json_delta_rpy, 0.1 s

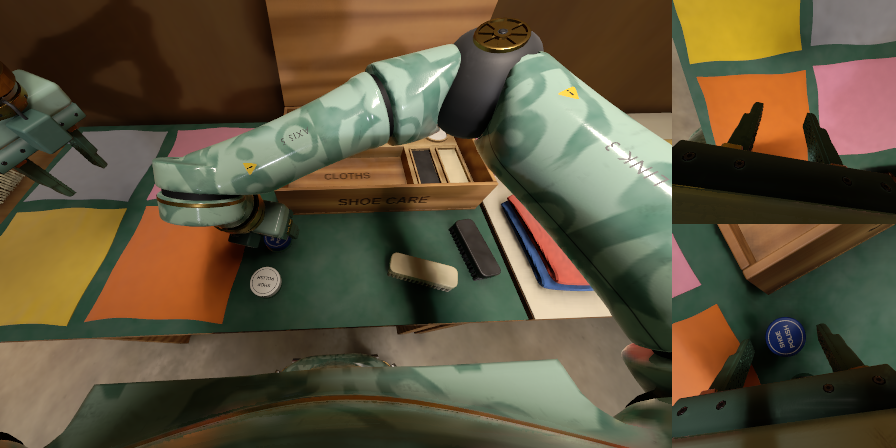R 419 109 818, 30 -8 -95, -26 -96 0, 77. L 460 377 941, 7 21 -98, 94 -35 -1, 50. Base. Head -3 60. Camera 205 -3 1199, 50 -2 -87, -5 -100 0

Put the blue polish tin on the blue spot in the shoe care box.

{"right": {"position": {"x": 1.6, "y": -0.5, "z": -8.1}, "grip": 0.66}}
